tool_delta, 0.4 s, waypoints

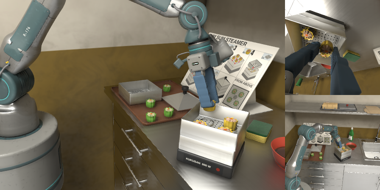R 212 290 694, 29 94 -18, 52 0 86, 35. Camera 446, 1 37 93, 100 -2 0

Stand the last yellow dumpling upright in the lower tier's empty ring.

R513500534500500500499
